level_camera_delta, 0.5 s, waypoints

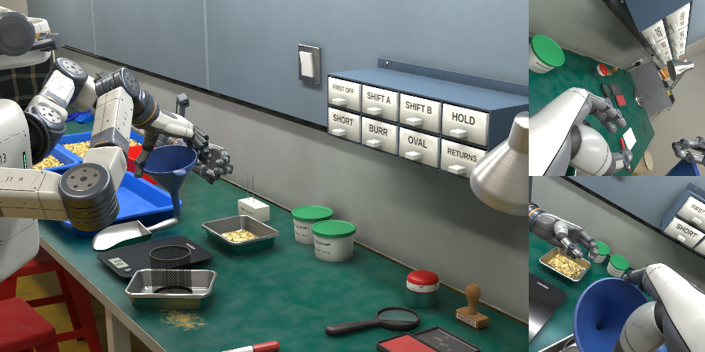R -188 442 1633, -2 96 27, 82 -14 56, 96, tips 15 -23 117, 21 108 123, 4 109 122, -12 107 121, -28 105 102. L -129 486 1791, 2 -1 -100, -96 -27 -1, 27, tips 14 -26 124, 24 -68 126, 6 -68 125, -10 -40 66, -21 -39 60. Camera 722, -1 28 96, 100 2 0

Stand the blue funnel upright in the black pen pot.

R486541501469497499500t500509503i499488504m500495503r500495500l500497502 L500500500500500500501t500500500i500501500m500500500l500500500
